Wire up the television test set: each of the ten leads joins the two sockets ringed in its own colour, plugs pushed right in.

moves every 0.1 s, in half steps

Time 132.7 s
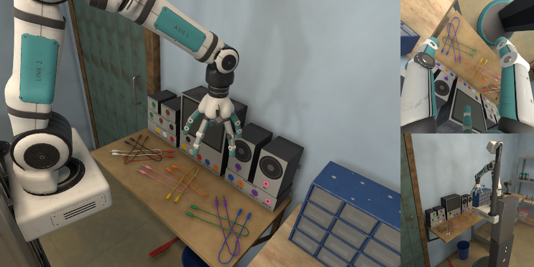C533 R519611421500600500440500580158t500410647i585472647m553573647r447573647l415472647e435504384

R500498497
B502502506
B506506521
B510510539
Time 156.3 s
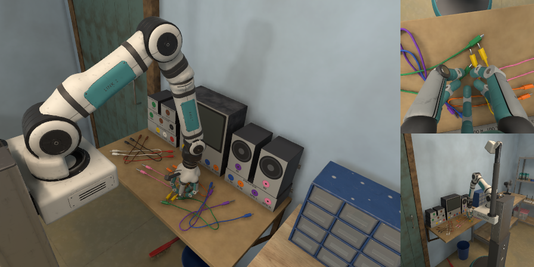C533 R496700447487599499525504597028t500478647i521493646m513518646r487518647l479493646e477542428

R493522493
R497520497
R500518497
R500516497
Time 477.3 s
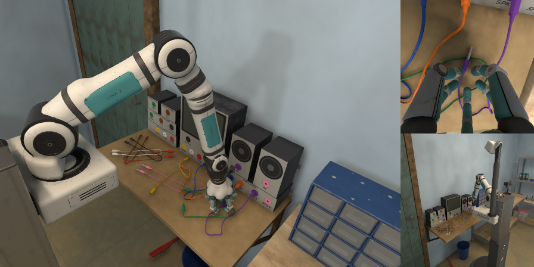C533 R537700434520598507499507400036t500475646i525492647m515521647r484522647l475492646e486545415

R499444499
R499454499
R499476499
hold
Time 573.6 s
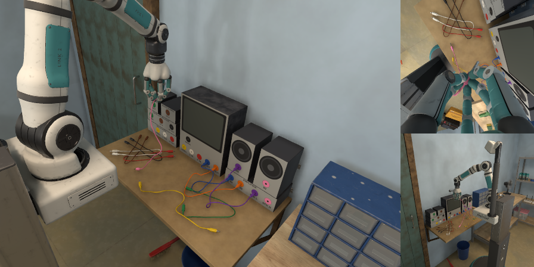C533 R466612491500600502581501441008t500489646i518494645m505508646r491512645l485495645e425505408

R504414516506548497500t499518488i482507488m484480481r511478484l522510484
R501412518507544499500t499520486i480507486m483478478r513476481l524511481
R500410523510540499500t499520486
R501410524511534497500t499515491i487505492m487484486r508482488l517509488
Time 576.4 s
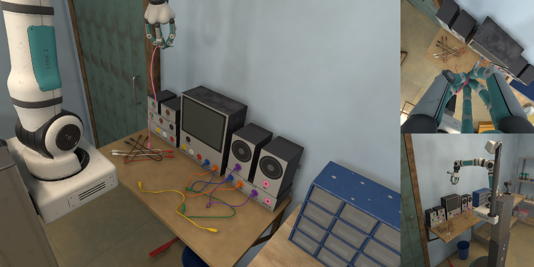C533 R471563501511597522549514414008t500489646i518494645m505508646r491512645l485494645e419502396

Rt499514491l518510487
hold
hold
hold
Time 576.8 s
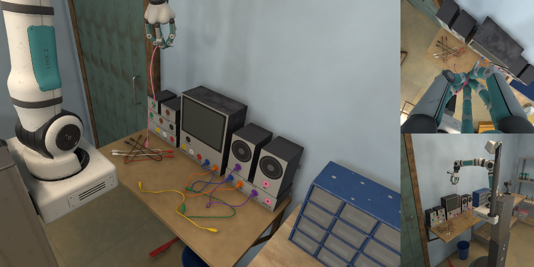C533 R471563501511597522549514414008t500489646i518494645m505508646r491512645l485495645e419502396

hold
hold
hold
hold
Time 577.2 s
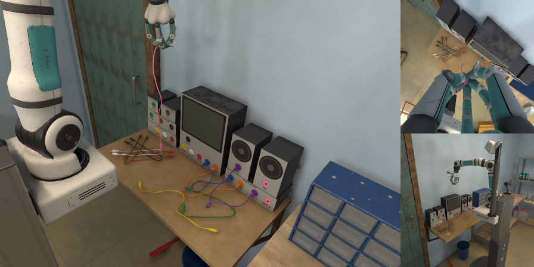C533 R471563501511597522549514414008t500489646i518494645m505508646r491512645l485495645e419502396

hold
hold
Rt499514492i488504493m488486488r507481488
Rt499514492
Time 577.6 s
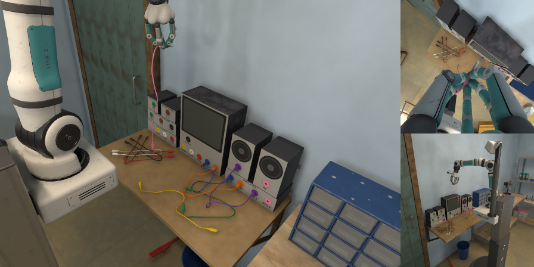C533 R471563501511597522549514414008t500489646i518494645m505508646r491512645l485494645e419502396

Rt499514491l518511487
Rt500515491i485505490m488483486r512485488l518507488
hold
hold
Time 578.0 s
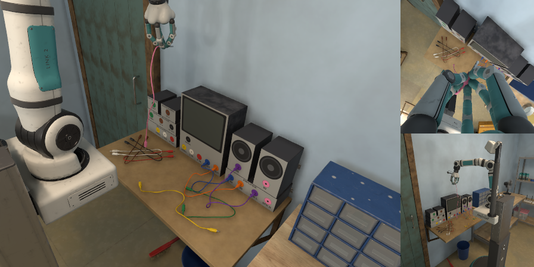C533 R471563501511597522549514414008t500489646i518494645m506508646r492512645l485494645e419502396

hold
hold
hold
hold
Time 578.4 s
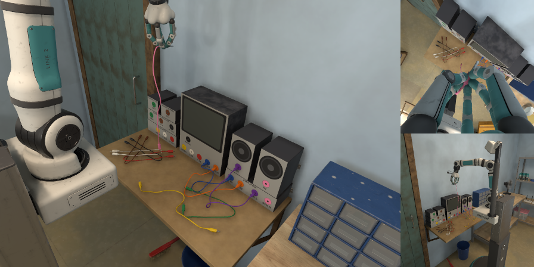C533 R471563501511597522549514414008t500489646i518494645m506508646r492512645l485494645e419502396

hold
hold
hold
hold
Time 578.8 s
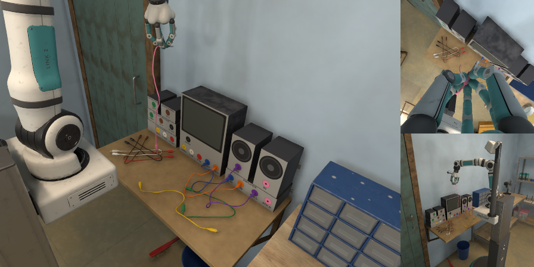C533 R471563501511597522549514414008t500489646i518494645m506508646r492512645l485494645e419502396

hold
hold
hold
hold
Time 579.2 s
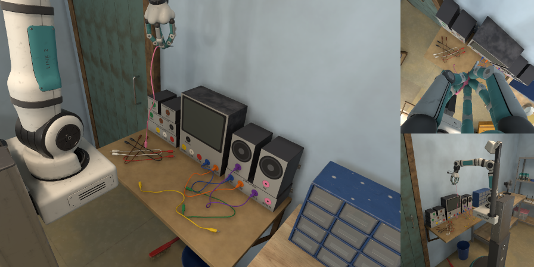C533 R471563501511597522549514414008t500489646i518494645m506508646r492512645l485494645e419502396

hold
hold
hold
hold
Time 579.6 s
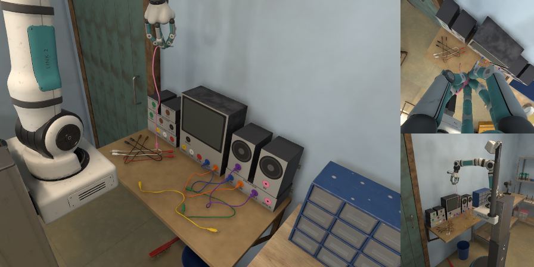C533 R471563501511597522549514414008t500489646i518494645m506508646r492512645l485494645e419502396

hold
hold
hold
hold
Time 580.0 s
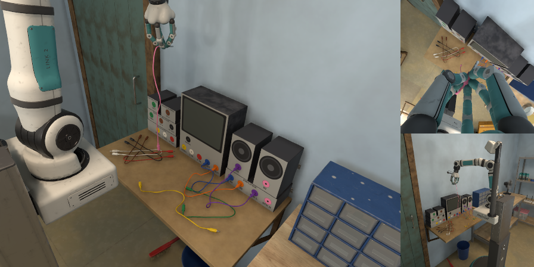C533 R471563501511597522549514414008t500489646i518494645m506508646r492512645l485494645e419502396

hold
hold
hold
hold
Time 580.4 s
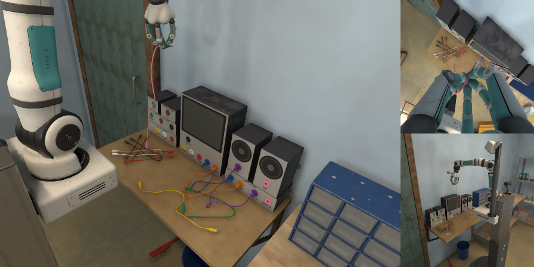C533 R471563501511597522549514414008t500489646i518494645m506508646r492512645l485494645e419502396

hold
hold
hold
hold
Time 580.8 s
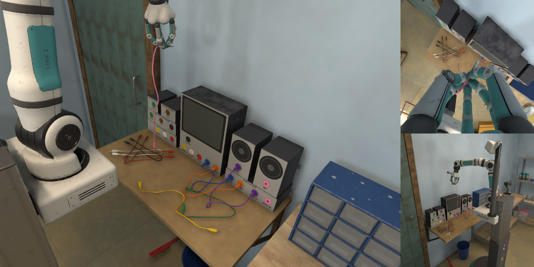C533 R471563501511597522549514414008t500489646i518494645m506508646r492512645l485494645e419502396

hold
hold
hold
hold
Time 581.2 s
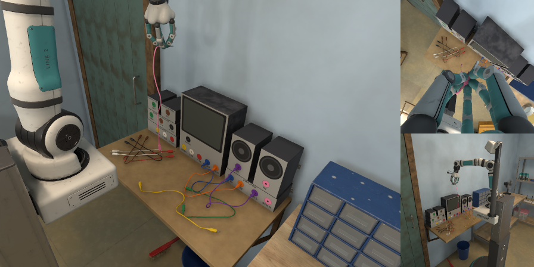C533 R471563501511597522549514414008t500489646i518494645m506508646r492512645l485494645e419502396

hold
hold
hold
hold
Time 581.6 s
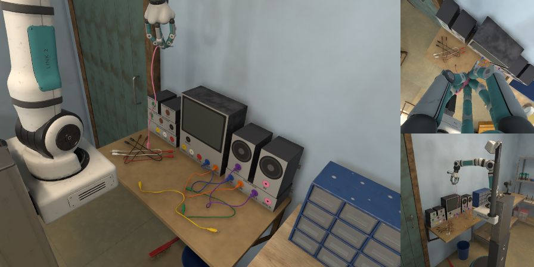C533 R471563501511597522549514414008t500489646i518494645m506508646r492512645l485494645e419502396

hold
hold
hold
hold
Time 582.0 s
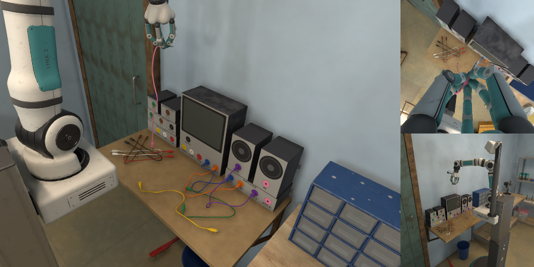C533 R471563501511597522549514414008t500489646i518494645m506508646r492512645l485494645e419502396

hold
hold
hold
hold
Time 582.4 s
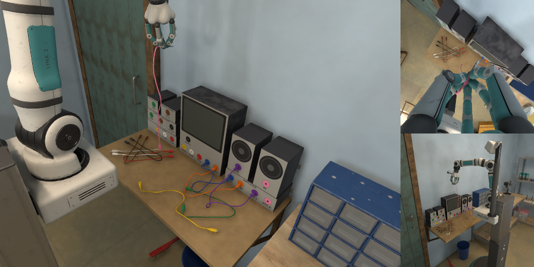C533 R471563501511597522549514414008t500489646i518494645m506508646r492512645l485494645e419502396

hold
hold
hold
hold
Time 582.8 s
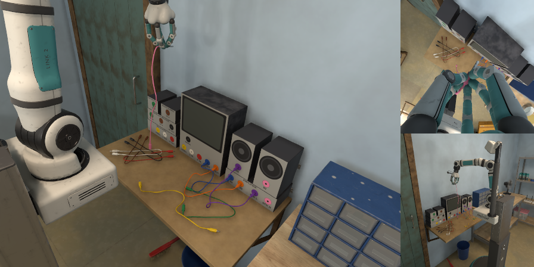C533 R471563501511597522549514414008t500489646i518494645m506508646r492512645l485494645e419502396

hold
hold
hold
hold
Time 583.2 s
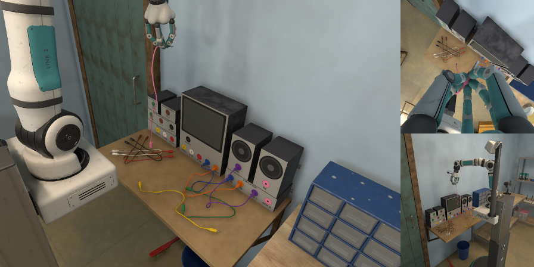C533 R471563501511597522549514414008t500489646i518494645m506508646r492512645l485494645e419502396

hold
hold
hold
hold
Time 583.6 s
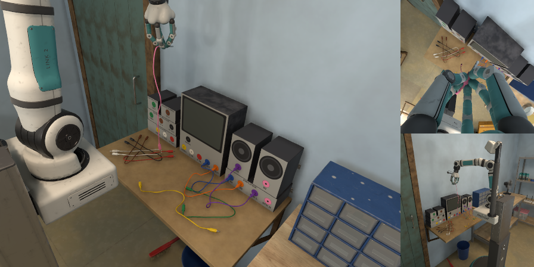C533 R471563501511597522549514414008t500489646i518494645m506508646r492512645l485494645e419502396

hold
hold
hold
hold
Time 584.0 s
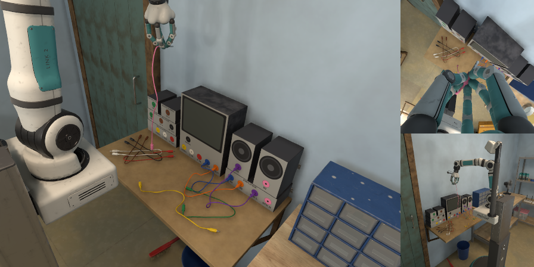C533 R471563501511597522549514414008t500489646i518494645m506508646r492512645l485494645e419502396

hold
hold
hold
hold
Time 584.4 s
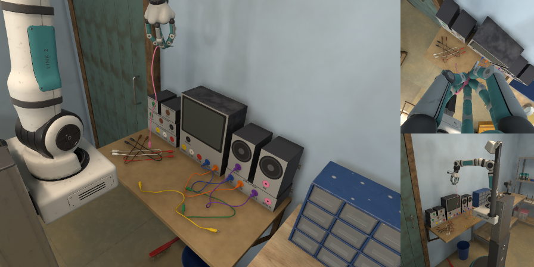C533 R471563501511597522549514414008t500489646i518494645m506508646r492512645l485494645e419502396

hold
hold
R501498496
R506498492
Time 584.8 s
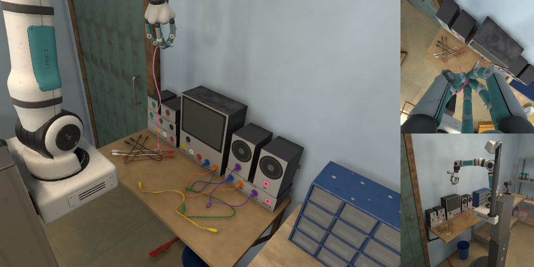C533 R471563501511597522549514414008t500489646i518494645m506508646r492512645l485494645e419502396

R514496483501500499500
R532494467500502497500
R549494447499502496500
R566494433499500496500
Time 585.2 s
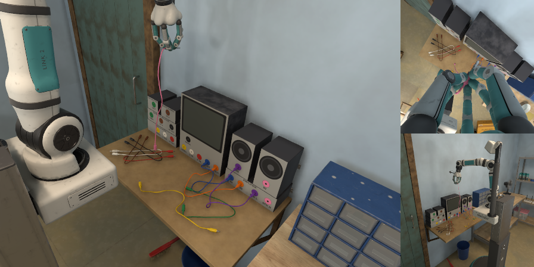C533 R480563493513597522549513414008t500489646i518494645m506508646r492512645l485494645e418502393

R575492425497500494500
R576492424496502493500
R576492424496502493500t500517489i482506488m486482484r512482486l520508486
R578494422496500493500t500519488i480507486m485479482r514480484l523508484
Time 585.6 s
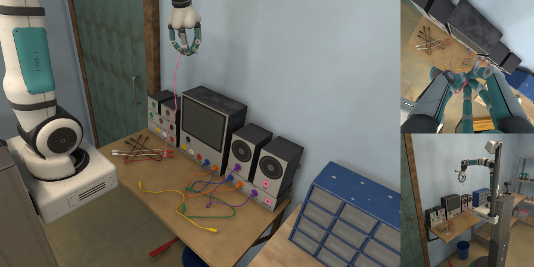C533 R497561477518596520549509413008t500489646i518494645m506508646r492512645l486494645e417502390

R577494421494500494500t500520486i477508484m484477479r515478481l525509481
R577494421494502494500
R578496422494502494500
R576498424494502494500t500520487l525509482
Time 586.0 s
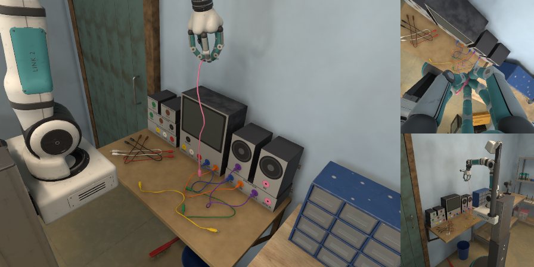C533 R515560460522596516548504413007t500489646i518494645m506508646r492512645l486494645e418502390

R578498425493502496500
R579502427493500496500
R582504429494500497500
R582506435494502497500
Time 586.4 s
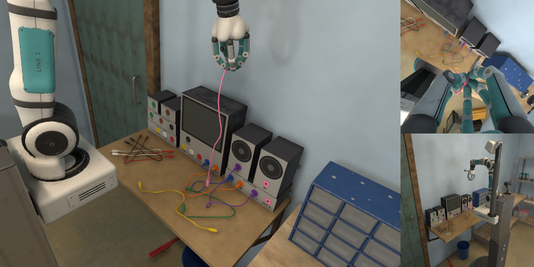C533 R533561445524596512548499412007t500489646i518494645m506508646r492512645l486494645e425503392

R580510439494502497500t500518488i479507485m485480481r514480484l522508484
R576512449t500520487i477508484m483478479r515478482l525509482
R569514459496500499500t500518489i480507486m485480482r514481485l522508485
R563516467t500516490i482506488m487482485r512483487l519508487
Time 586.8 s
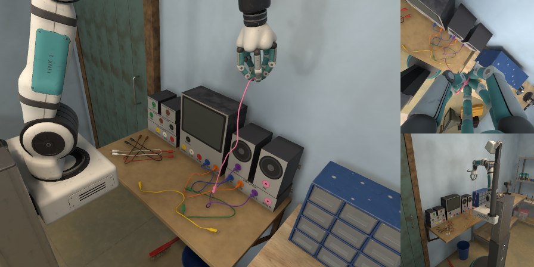C533 R550565434524597509548496412007t500489646i518494645m506508646r492512645l486494645e437505395

R556518474496500499500t500514491i484505490m488484486r511484488l517507489
R551518481
R548520487
R544522491499502501500
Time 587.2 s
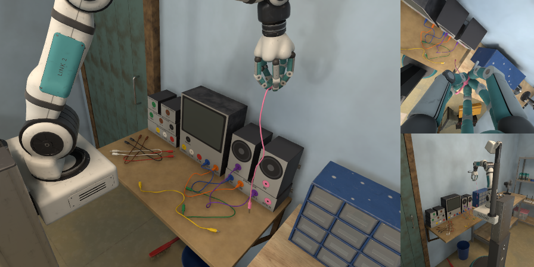C533 R562569431524597508548495412008t500489646i518494645m506508646r492512645l486494645e447509397

R541524494
R538528502
R535530508500500500500
R532532513499500501500
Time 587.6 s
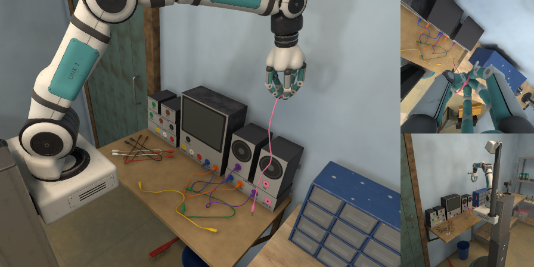C533 R570576432523597507547495412008t500489646i518494645m506508646r492512645l486494645e457514399

R528532515500500503500
R522528512
R517520509
R507510507
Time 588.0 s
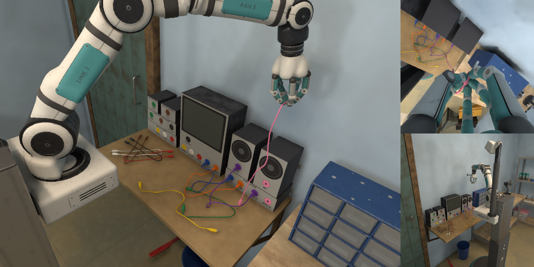C533 R576582435522597507547496412008t500489646i518494645m506508646r492512645l486494645e464518402

R501504504
hold
hold
hold
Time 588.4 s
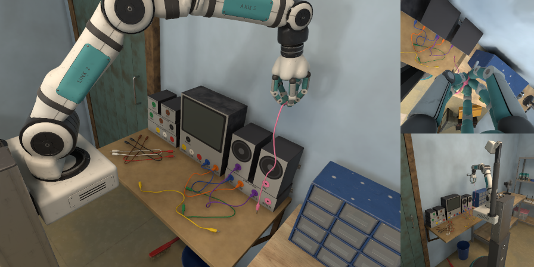C533 R576582436522597507547495412008t500489646i518494645m506508646r492512645l486494645e464519402

hold
hold
R496496499
hold
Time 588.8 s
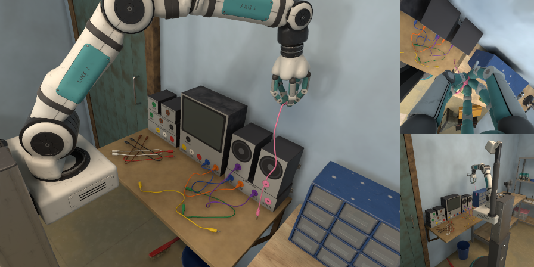C533 R576582435522597507547495412008t500489646i518494645m506508646r492512645l486494645e464518402

R496498499
hold
hold
hold
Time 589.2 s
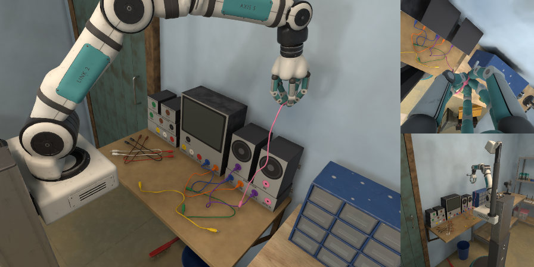C533 R576582436522597507547495412008t500489646i518494645m506508646r492512645l486494645e464518402

hold
hold
hold
hold
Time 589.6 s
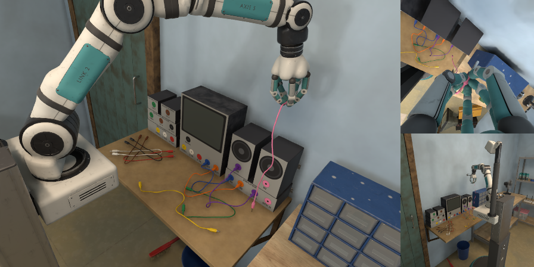C533 R576582435522597507547495412008t500489646i518494645m506508646r492512645l486494645e464518402

hold
hold
hold
hold
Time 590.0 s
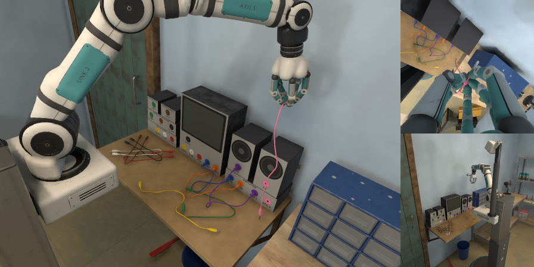C533 R576582435522597507547495412008t500489646i518494645m506508646r492512645l486494645e464518402

hold
hold
hold
hold
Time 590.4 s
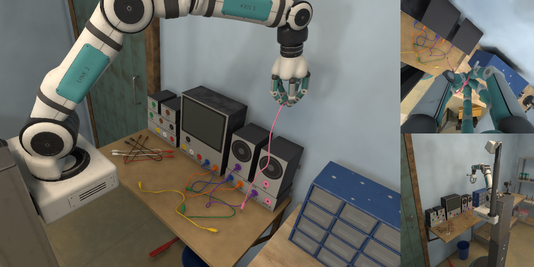C533 R576582435522597507547495412008t500489646i518494645m506508646r492512645l486494645e464518402

hold
hold
hold
hold
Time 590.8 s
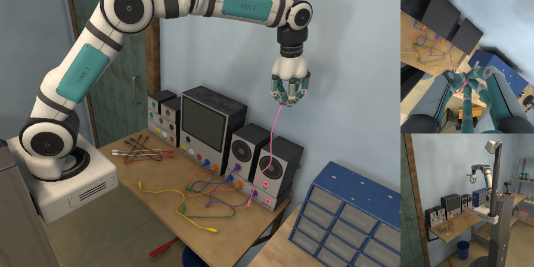C533 R576582435522597507547495412008t500489646i518494645m506508646r492512645l486494645e464518402

hold
hold
hold
hold
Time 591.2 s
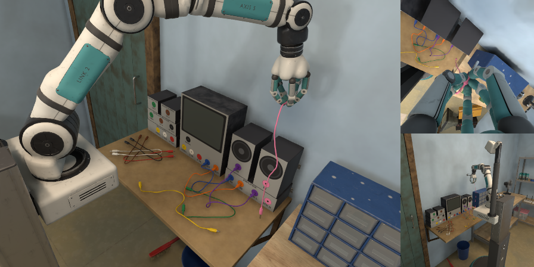C533 R576582435522597507547495412008t500489646i518494645m506508646r492512645l486494645e464518402

hold
hold
hold
hold
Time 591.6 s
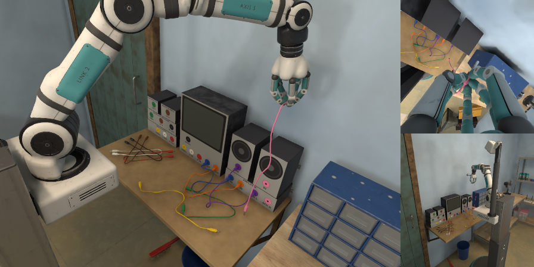C533 R576582435522597507547495412008t500489646i518494645m506508646r492512645l486494645e464518402

hold
hold
hold
hold
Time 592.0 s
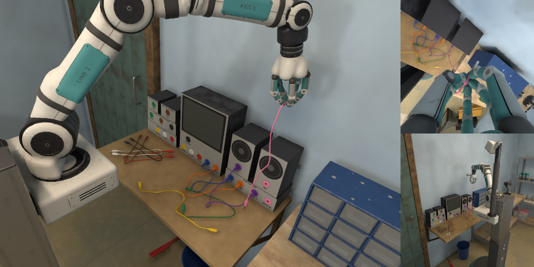C533 R576582435522597507547495412008t500489646i518494645m506508646r492512645l486494645e464518402

hold
hold
hold
hold
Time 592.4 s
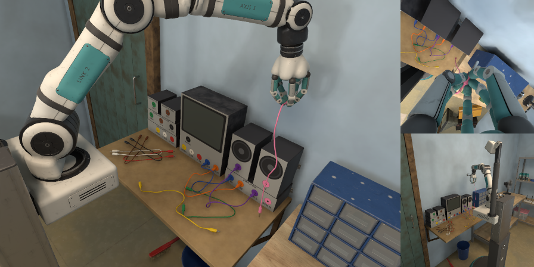C533 R576582435522597507547495412008t500489646i518494645m506508646r492512645l486494645e464518402

hold
hold
hold
hold
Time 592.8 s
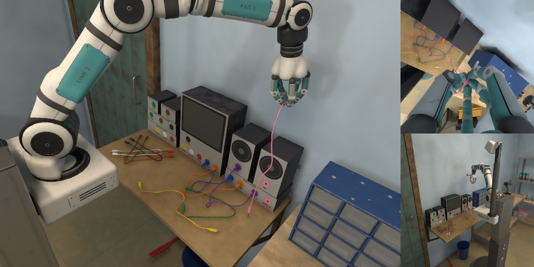C533 R576582435522597507547495412008t500489646i518494645m506508646r492512645l486494645e464518402

hold
hold
hold
hold
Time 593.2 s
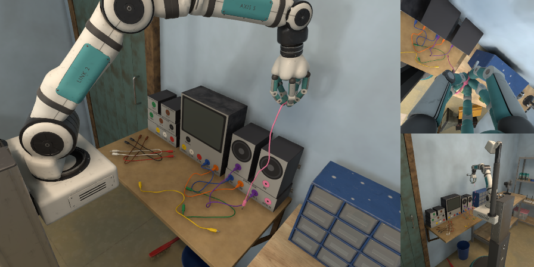C533 R576582435522597507547495412008t500489646i518494645m506508646r492512645l486494645e464518402

hold
hold
Ri484506489r511485489
hold
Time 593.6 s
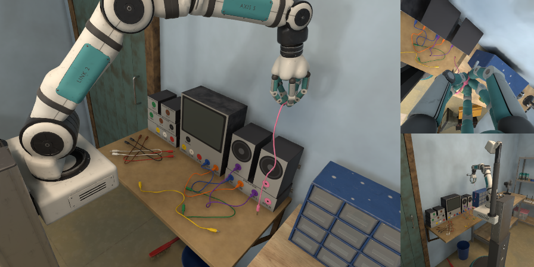C533 R576582435522597507547495412008t500489646i518494645m506508646r492512645l486494645e464518402

hold
hold
hold
hold
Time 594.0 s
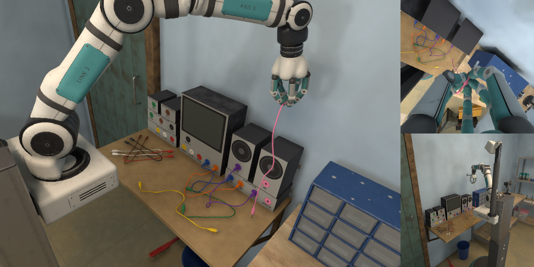C533 R576582435522597507547495412008t500489646i518494645m506508646r492512645l486494645e464518402

hold
hold
hold
hold
